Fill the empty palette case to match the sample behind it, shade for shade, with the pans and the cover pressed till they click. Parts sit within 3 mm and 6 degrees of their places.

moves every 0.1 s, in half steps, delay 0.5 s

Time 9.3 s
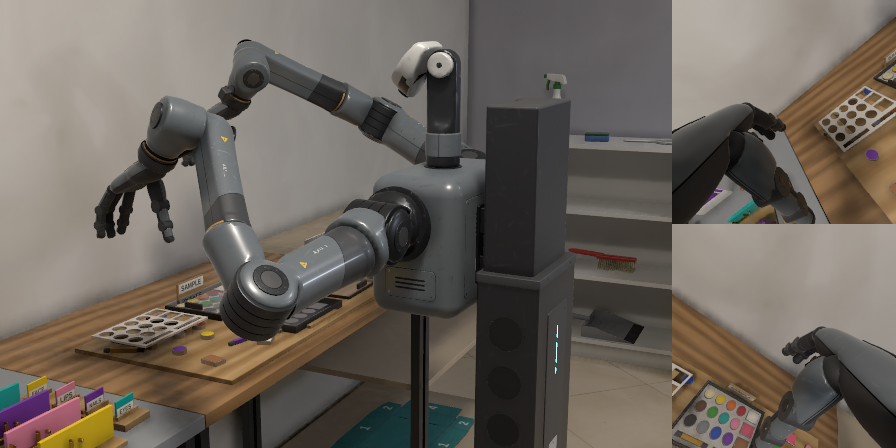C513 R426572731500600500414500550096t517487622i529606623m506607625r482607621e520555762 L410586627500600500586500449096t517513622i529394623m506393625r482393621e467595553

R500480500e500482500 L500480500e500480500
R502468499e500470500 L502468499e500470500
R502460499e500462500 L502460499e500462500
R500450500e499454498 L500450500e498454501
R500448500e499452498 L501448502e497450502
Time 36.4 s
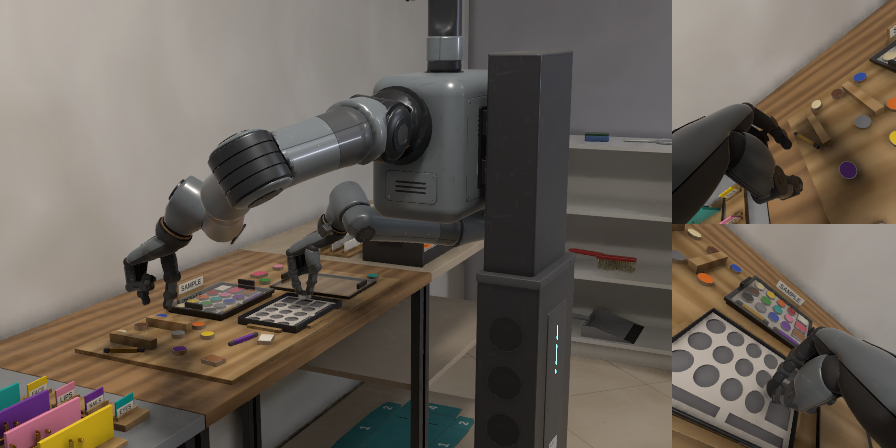C513 R474639717498600501415498553000t515536625i524557626m506545563r486542557e579608734 L410623645499600500591501458022t517480624i526427625m506456575r487460567e465549553

hold
hold
hold
R500500500
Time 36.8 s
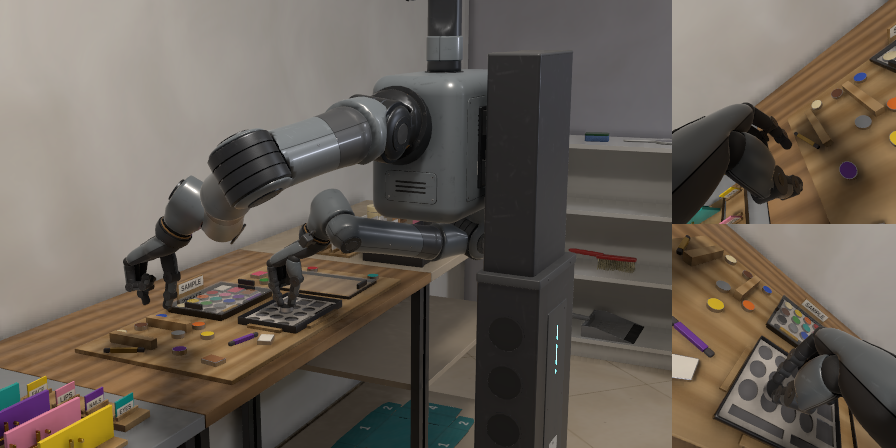C513 R466639698499600500415499553000t515536625i524557626m506545563r486542557e566613724 L409623645499600500591501458022t517480624i526427625m506456575r487460567e465549553

R499504498
R502512496498500501500
R502516496
R502516499
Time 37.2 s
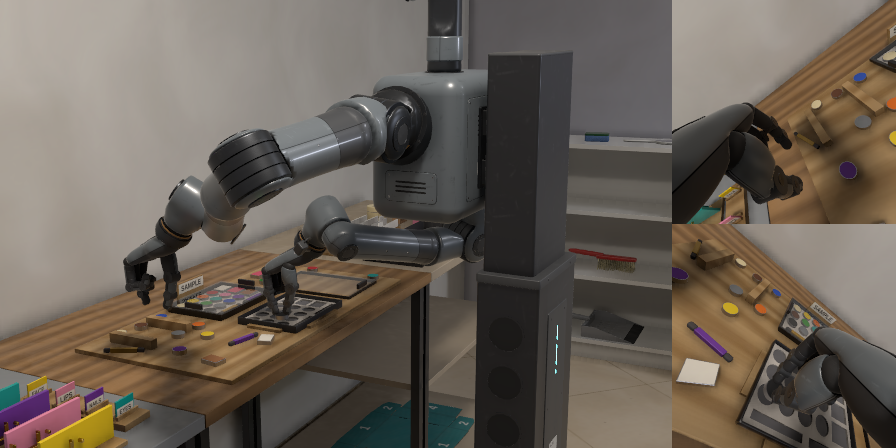C513 R464641693499600500415499553000t515536625i524557626m506545563r486542557e564613722 L410623645499600500591501458022t517480624i526427625m506456575r487460567e465549553

R500512500
hold
hold
R501520502
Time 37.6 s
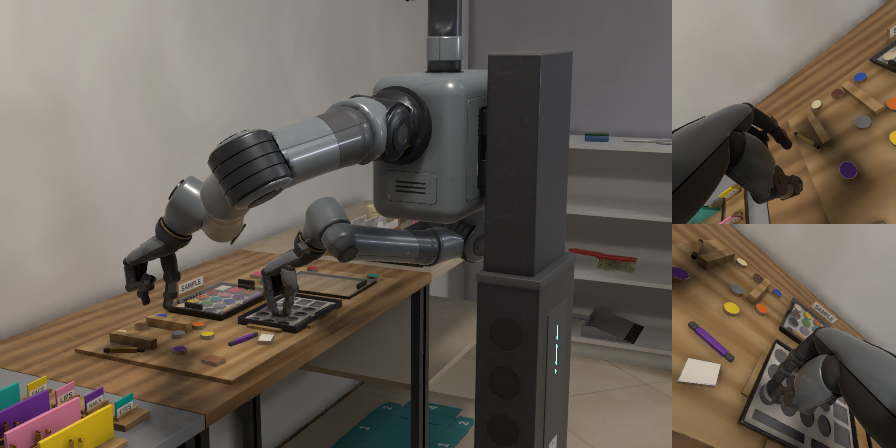C513 R464642692498600499415499553000t515536625i524557626m506545563r486542557e564614722 L409623645499600500591501458022t517480624i526427625m506456575r487460567e465549553

R500534500
R503538501
hold
R503520501
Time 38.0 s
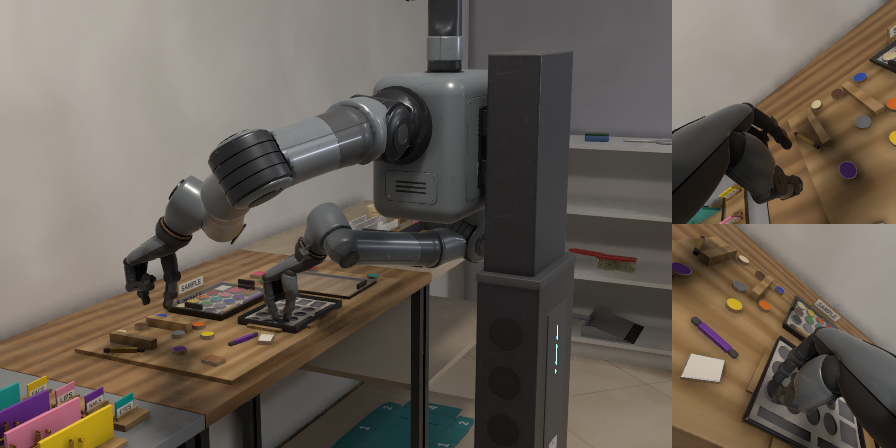C513 R464644692498600499415499553000t515536625i524557626m506545563r486542557e565614722 L410623645499600500591501458022t517480624i526427625m506456575r487460567e465549553

R503506501
R503502501
hold
hold
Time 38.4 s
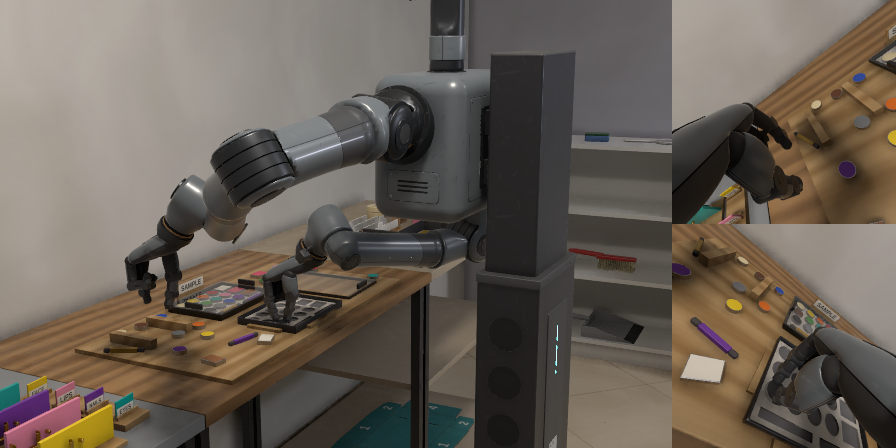C513 R464645692496600499416497553000t514535625i524556625m506545563r486542557e565613722 L410622645499600500591501458022t517480624i526427625m506456575r487460567e465549553

hold
R501502502 Lt500495500i500504500
R501500502t503509496i499492496m500500503r500500502 Lt499490500i499509500
Rt503501498i500500498m500500506r500499505 L501500502t500495500i500506500
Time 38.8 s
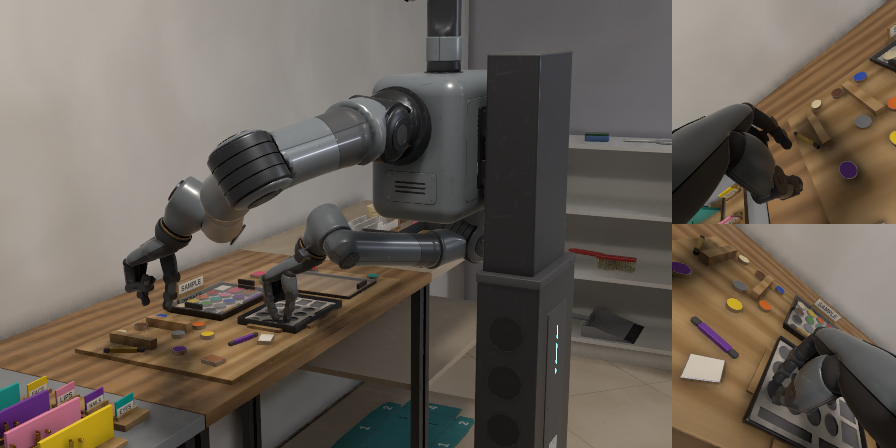C513 R464645692498600499415499553000t514535625i524556625m506545563r486542557e565614721 L409623645499600500591501458022t517480624i526427625m506456575r487460567e465549553

R501498502t502496499i500505499m500499510r500499505 Lt500493498i499506498m500500499r500500499
R500490500t502495500i500505500r500498507 Lt500497500i500503500m500501500r500499500
R502482503i500505500m500500505r500499505 L500500500t500495500i500504500m500501500r500500501
R514476524i500502500m500500503r500499504e511494519 Lm500500501r500500501
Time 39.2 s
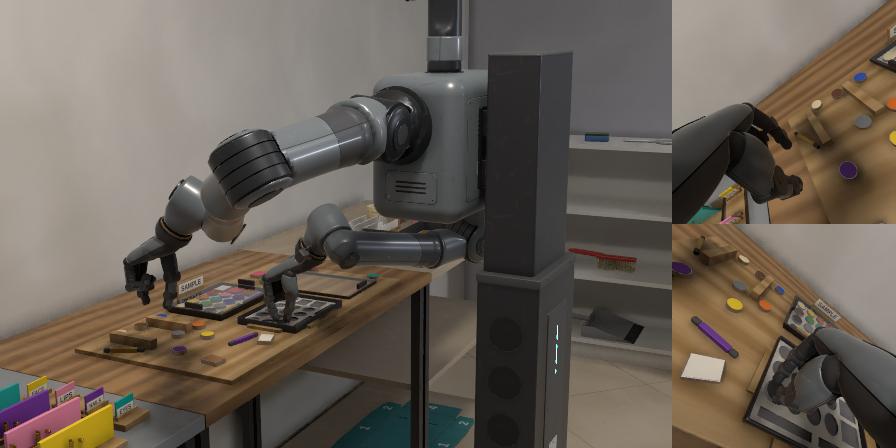C513 R464645692498600499415499553000t514535625i524557626m506545563r486542557e565614722 L409623645499600500591501458021t517480624i526428625m506456575r487460567e465549553

R529472550r500500502 Lt500497499i500503499m500499500
R539480573m500500501 Lt500491497i499509497m500500498r500500498
R545492585 Lt500498500i500501500m500500499r500500499
R550498589 Lt501494499i500504499m500500499r500500498
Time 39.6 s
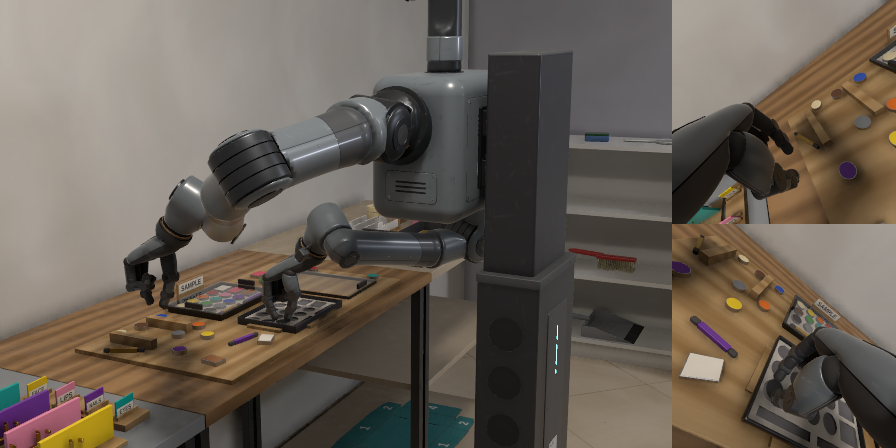C513 R464644692498600499415499553003t516532623i525560625m506544572r487541563e565614721 L410623645499600500591501458008t517471623i525436624m506456575r487460566e465549553

R550500589502500499500e572466550 Lt501491497i499507497m500500497r500500497
R549500590e571458549 Lt500504501i500498501m500500501r500500501
R549500590e571454541
R550500589e571448537
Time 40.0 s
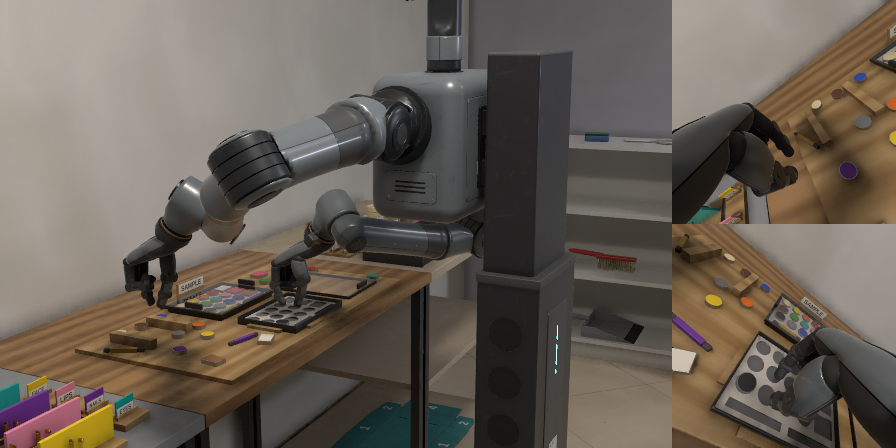C513 R470639702498600499415499553007t517530624i525562625m506544575r487540567e572612727 L409623645499600500591501458001t517466623i525441624m506456575r487460567e465549553

R551500591
R550500592
R549500590 Li500499500
R549498590
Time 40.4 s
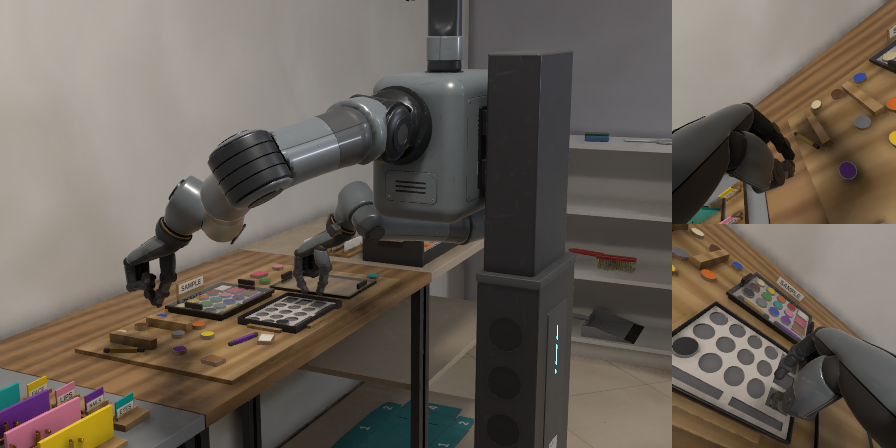C513 R481639722498600499415499553007t517530624i525562625m506544575r487540567e588604738 L409623645499600500591501458000t518460621i524446622m506456572r487460564e465549553

R550500589e549432520
R550500589502500499500e544430519
R549500590e536434514
R549500590e531438510
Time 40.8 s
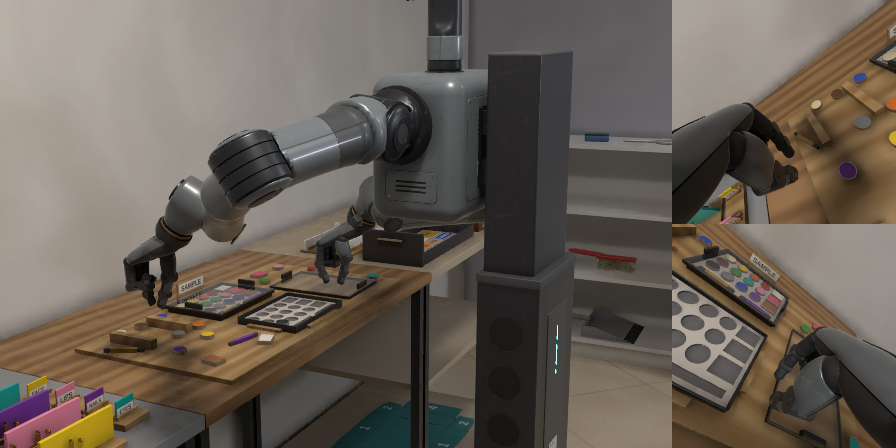C513 R492639742498600499415499553007t517530624i525562625m506544575r487540567e603592745 L410623645499600500591501458002t517467624i525441625m506456575r487460567e465549553

R548502586e526446507
R536510565e513466506
R522518540503500501500e504488502
R511512519e502498499 L499500498
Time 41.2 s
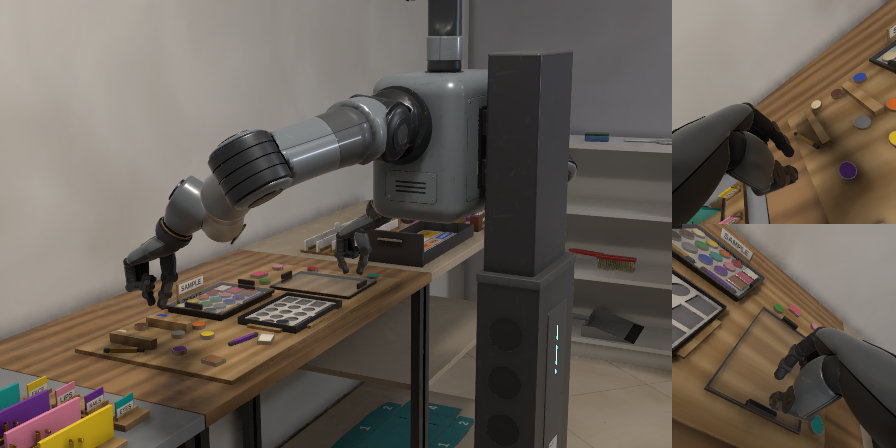C513 R503639762499600499415499553007t517530624i525562625m506544575r487540567e614577749 L410623645499600500591501458003t517468624i525440625m506456575r487460567e465549553

hold
R500502500
hold
R500502500
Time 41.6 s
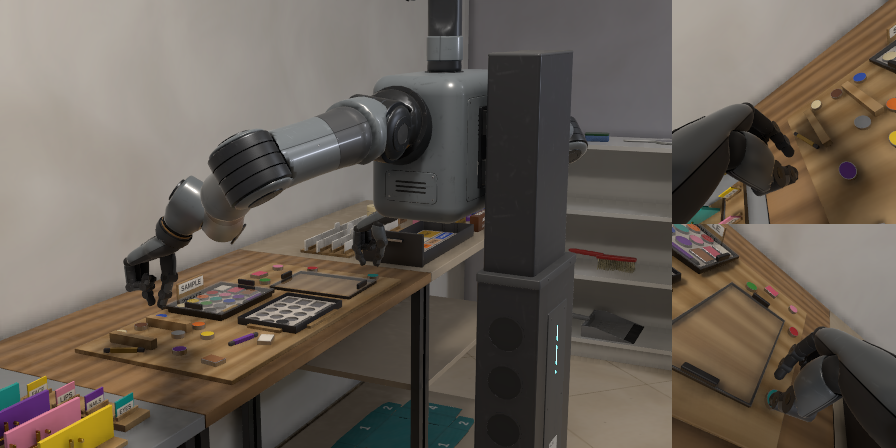C513 R513640779499600499415499553007t517530624i525562625m506544575r487540567e619565751 L410623645499600500591501458003t517468624i525440625m506456575r487460567e465549553

R500512500
R501524502
R501524502
R500518500
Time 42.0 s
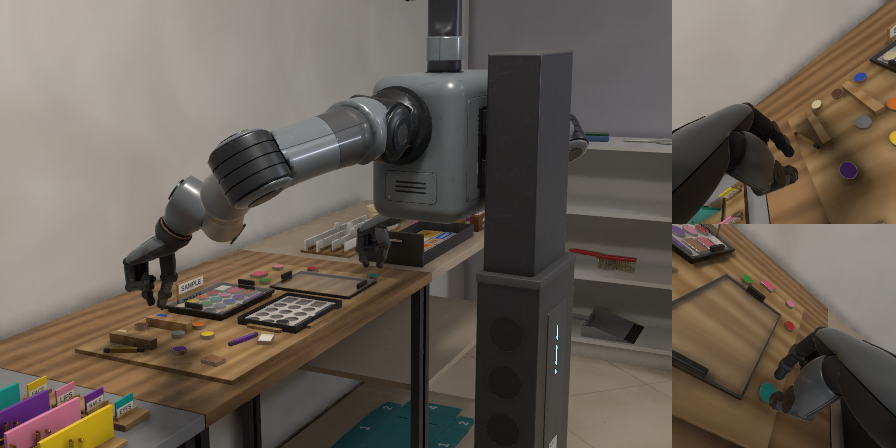C513 R514642782498600500415498553007t517530624i525562625m506544575r487540567e619565751 L409623645499600500591501458003t517468624i525440625m506456575r487460567e465549553

R499510498
hold
R500502500t500501500
hold
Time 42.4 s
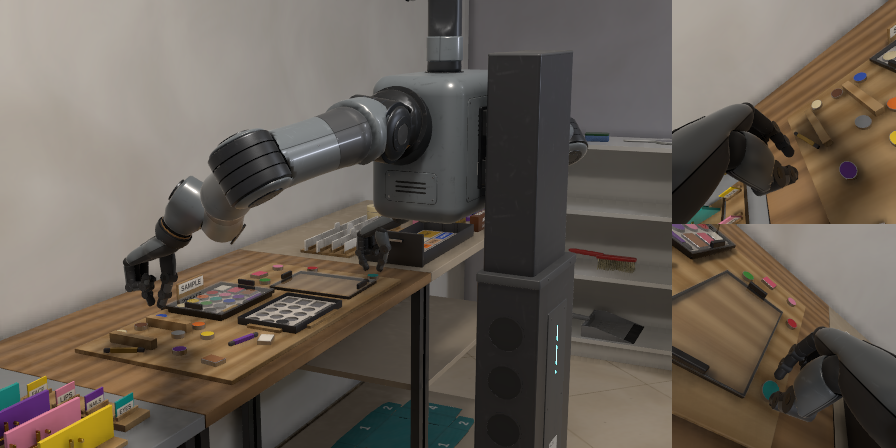C513 R514644782498600501415498553007t517530624i525562625m506544575r487540567e619567750 L409623645499600500591501458003t517468624i525440625m506456575r487460567e465549553

Ri500500501
R500504500
R500506500
Rt501501499
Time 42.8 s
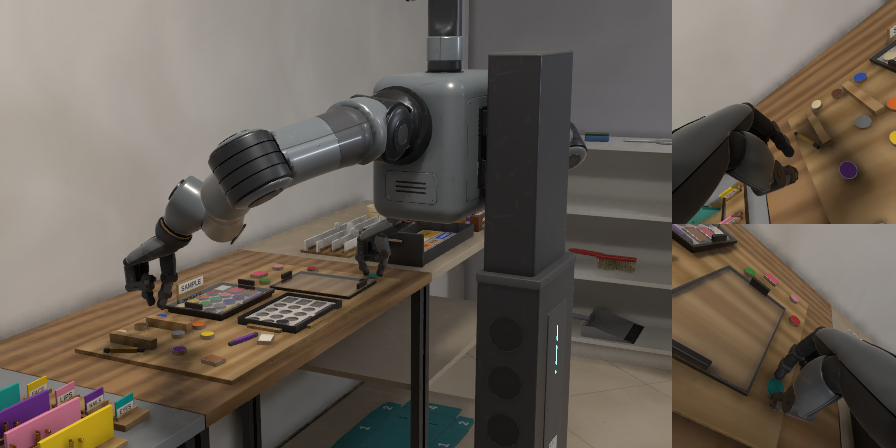C513 R514647782498600501415498553007t516530624i525562625m506544575r487540567e619569750 L409623645499600500591501458003t517468624i525440625m506456575r487460567e465549553

hold
R501506502
hold
Rt501502500i500496500
Rt500504501i499494500
Rt500504500i499494499
Rt500506500i499492499
Rt501508499i499492499
Ri499492499
R504510499t501507500 L499500503
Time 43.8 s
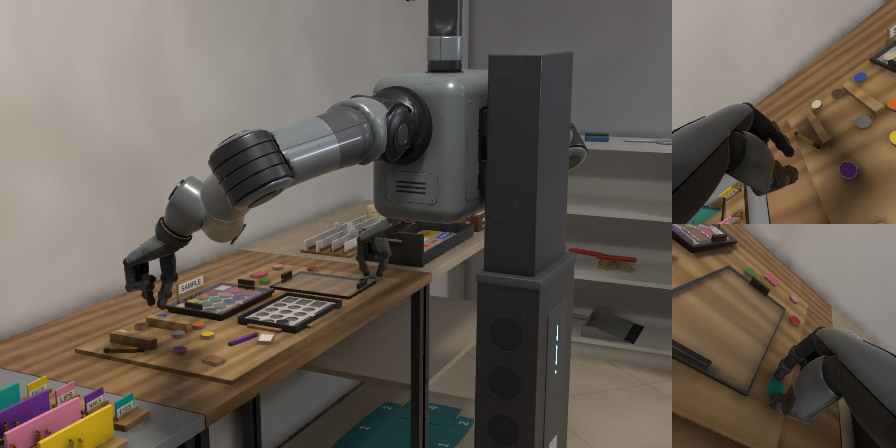C513 R514647782498600501415498553007t516530623i525561625m506544575r487540567e618569750 L409623644499600500591501458003t517468624i525440625m506456575r487460567e465549553

Rt501503499i500495498
Rt501507498i499491497m500500498r500500499
Rt502511496i499487495m500500497r500500497 L501500502
Rt502512496i499486494m500500497
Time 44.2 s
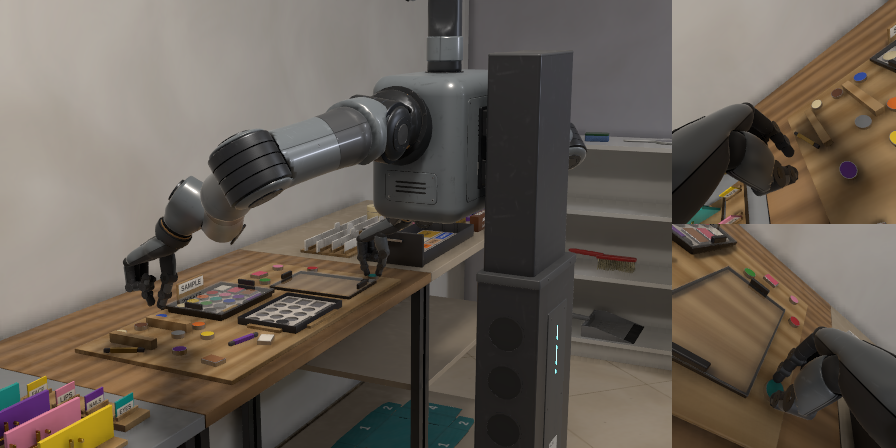C513 R513646782498600501415498553002t516532624i524557626m506544575r487540567e618569750 L409623644499600500591501458003t517468624i525440625m506456575r487460567e465549553

R506508501m500500497r500500497
Rm500500497r500500497
R504506499m500500497r500500497
R504502499
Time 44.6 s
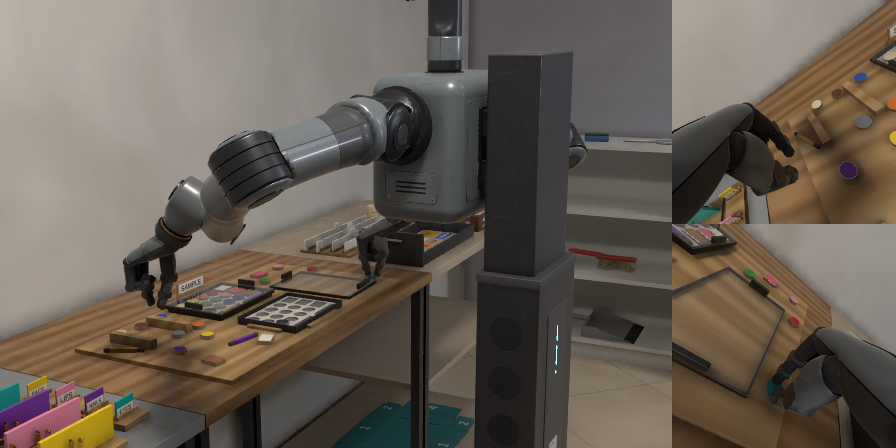C513 R513646782498600501415498553000t516534624i524555626m506544574r487540566e618569750 L409623645499600500591501458003t517468624i525440625m506456575r487460567e465549553

R504488499m500500497r500500497
R501470497
R487456480
R472456461i499486495m500500497r500501498 L499500498
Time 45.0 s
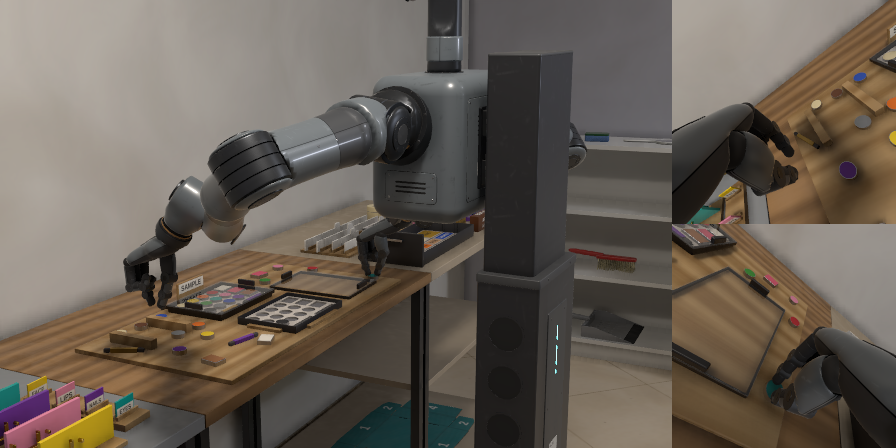C513 R513646782498600501415498553000t516534624i524555626m506544570r487540562e619569750 L409623645499600500591501458003t517468624i525440625m506456575r487460567e465549553

R455470441
R447488427
R442496421m500501498r500501499 L500500500
R443498418e455560501
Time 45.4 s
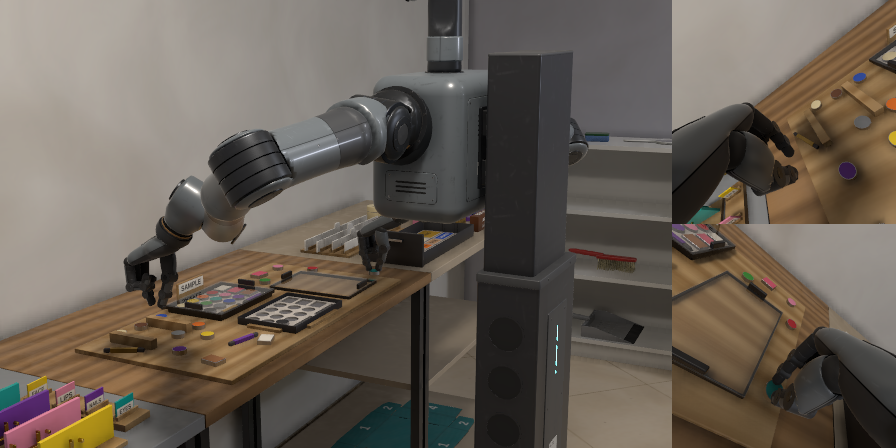C513 R514642781498600501415498553000t516533624i524555626m506544567r487540559e619567750 L410623645499600500591501458003t517468624i525440625m506456575r487460567e465549553

R443500418e448560498
R443500418498500501500e442564493
R444500420e438564486
R444502420e433562482
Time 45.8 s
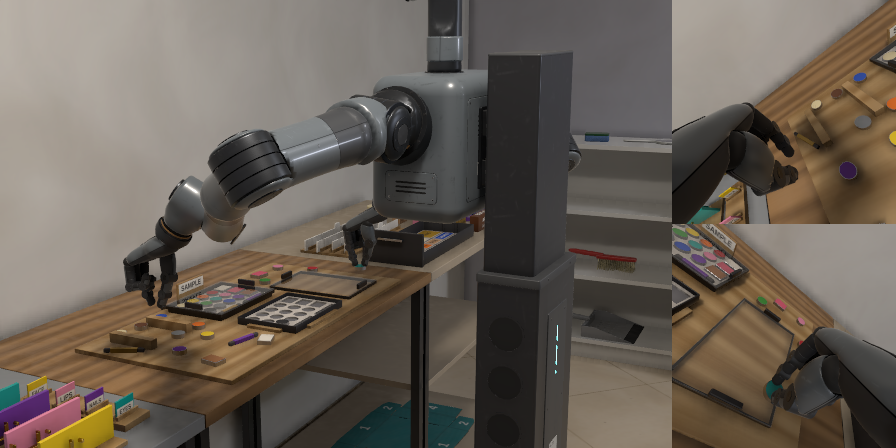C513 R505637770498600501415498553000t516533624i524555626m506544565r487541557e616572751 L409623645499600500591501458003t517468624i525440625m506456575r487460567e465549553

R443502418e426560480
R444500420e424554476
R444500420e422548473
R444500420e421542469
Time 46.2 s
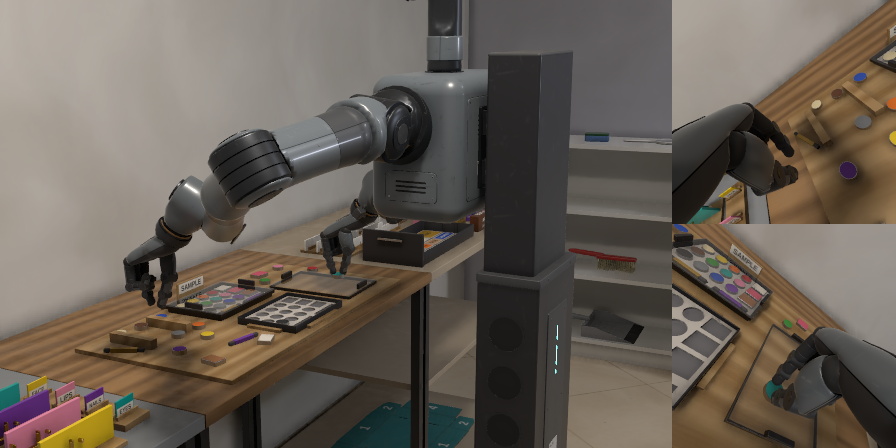C513 R491637750498600500415498553000t516533624i524555626m506545563r487542557e604586750 L409623645499600500591501458003t517468624i525440625m506456575r487460567e465549553

R444502420e421538464
R449508424e427530462
R463518445e451518473
R480524470
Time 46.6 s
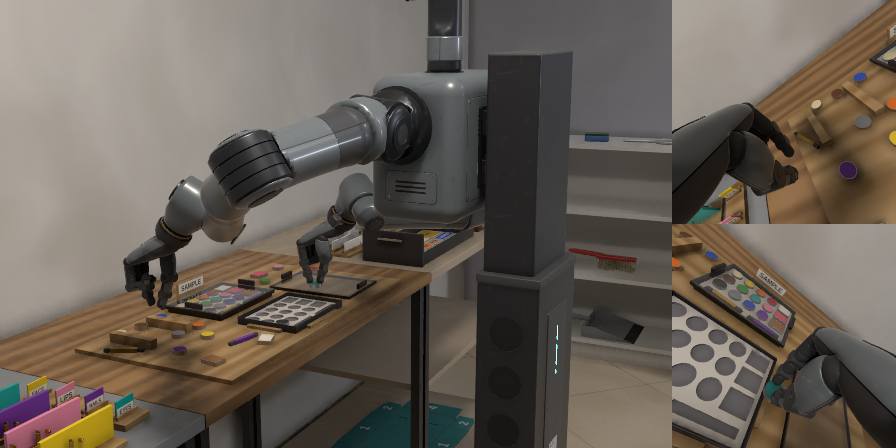C513 R478637732498600500415498553000t516533624i524555626m506545563r487542557e589599746 L409623645499600500591501458003t517468624i525440625m506456575r487460567e465549553

R492518488500502500500
hold
hold
L500500500
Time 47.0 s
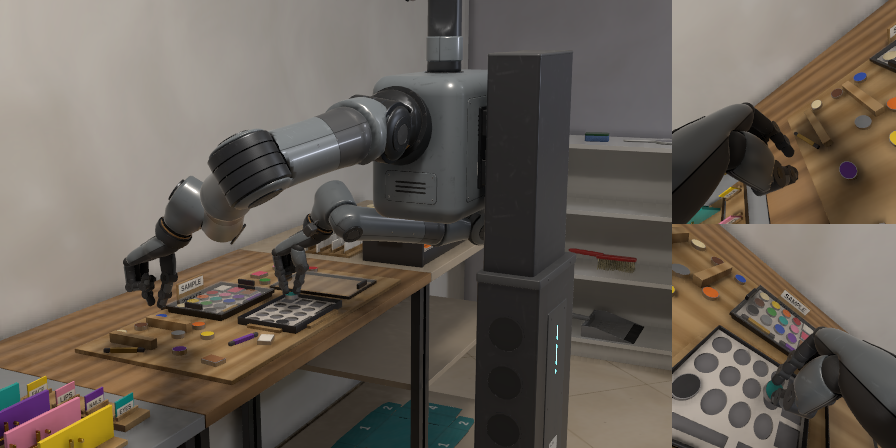C513 R466638715498600500415498553000t516533624i524555626m506545563r487542557e571608739 L409623645499600500591501458003t517468624i525440625m506456575r487460567e465549553

R500502500
R499508498
R498514497
R499516498
R500514500
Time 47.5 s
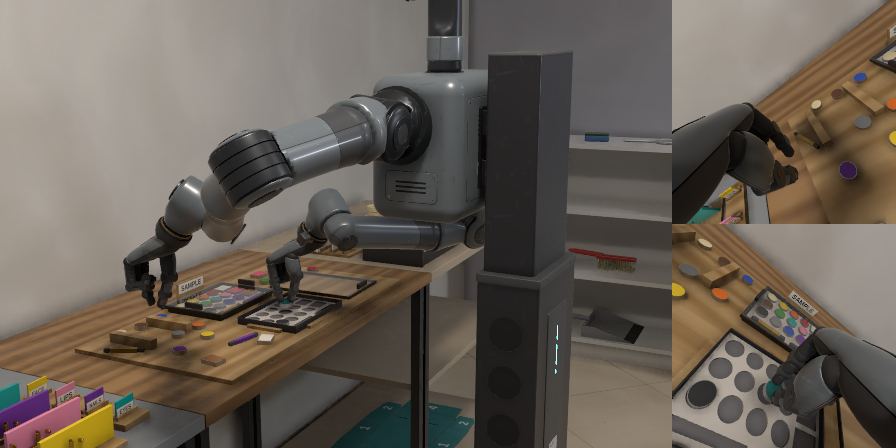C513 R465641712499600501416498554000t516533624i524555626m506545563r487542557e568609736 L409623645499600500591501458003t517468624i525440625m506456575r487460567e465549553

R500508500
hold
hold
R500518500
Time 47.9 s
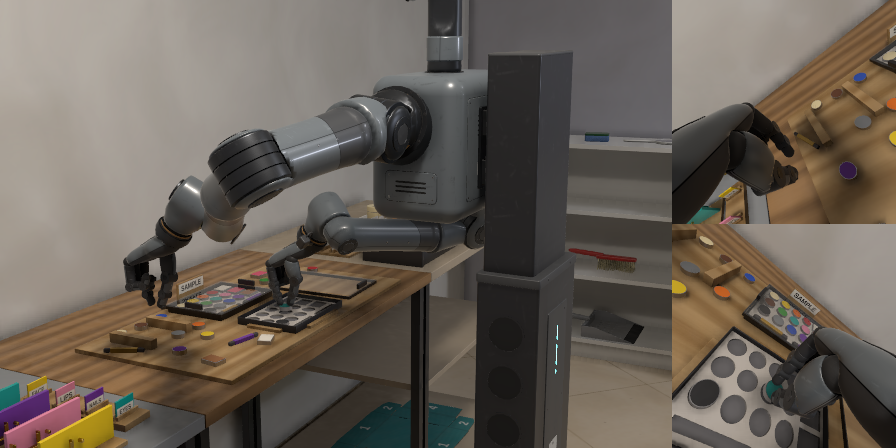C513 R464643712499600501416498554000t516533624i524555626m506545563r487542557e568609736 L409623645499600500591501458003t517468624i525440625m506456575r487460567e465549553

R500532500
R504536499
hold
R502518499
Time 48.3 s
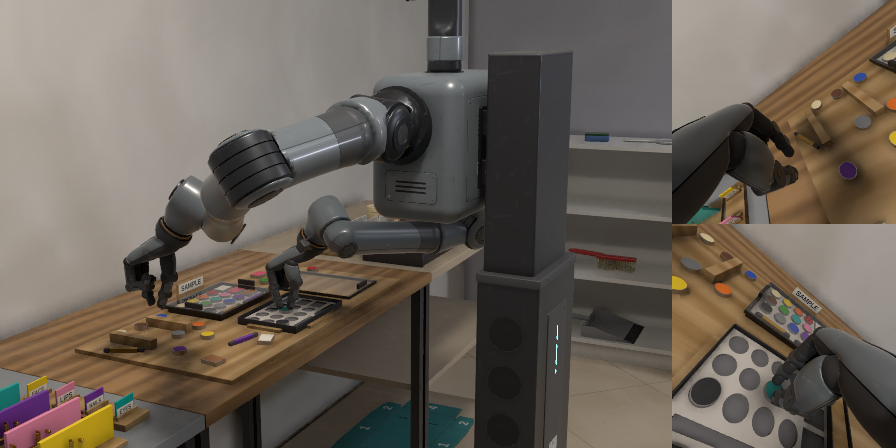C513 R464644712499600501416498554000t516533624i524555626m506545563r487542557e568609736 L409623645499600500591501458003t517468624i525440625m506456575r487460567e465549553

R502504499
R502500499
hold
hold
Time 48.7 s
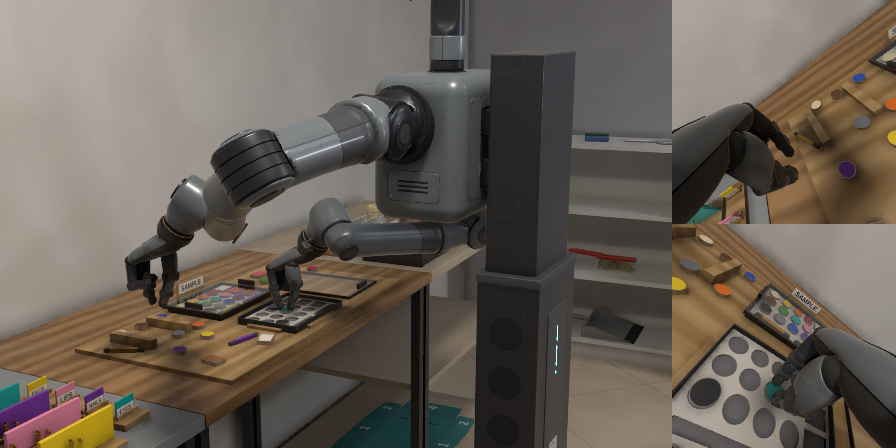C513 R464645712497600501416497554000t515532624i524553625m506545563r487542557e569609735 L410622645499600500591501458003t517468624i525440625m506456575r487460567e465549553

R502500499
R502500499r500501500
Rt503509497i500492496m500499503r500500502
R502498499t502503499i500501499m500498507r500499505
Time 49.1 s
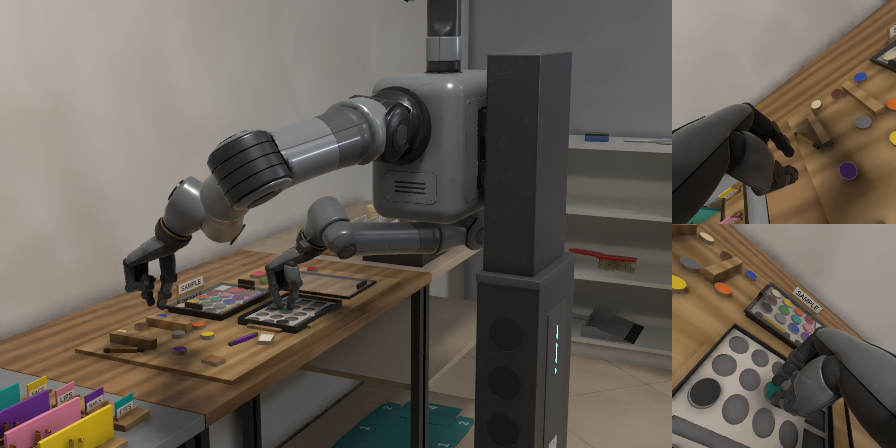C513 R464645712498600501416498554000t515532624i524554626m506545563r487542557e568609735 L409623645499600500591501458003t517468624i525440625m506456575r487460567e465549553

Rt502498499i501507499m500500507r500497508
R500496500t502497500i501507499m500499508r500498507
R500490500i501507499m500500506r500499505
R501484504i500503500m500500504
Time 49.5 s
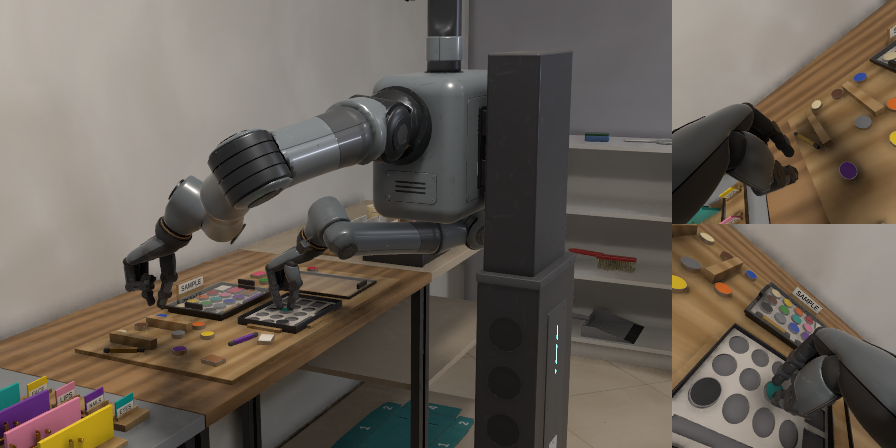C513 R464645712498600501416498554000t515533624i524554626m506545563r486543557e568609735 L409623645499600500591501458003t517468624i525440625m506456575r487460567e465549553

R503476529e504490521
R508472559
R511482582
R513494595
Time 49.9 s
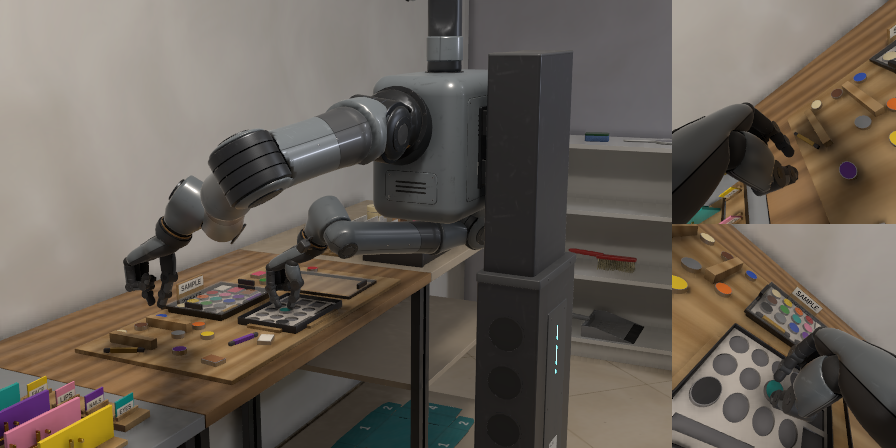C513 R464644712499600501416498554004t517531623i525561624m506543572r487540565e569609735 L409623645499600500591501458003t517468624i525440625m506456575r487460567e465549553

R513498602
R513500602e535466542
R513500602e531464542
R515500601
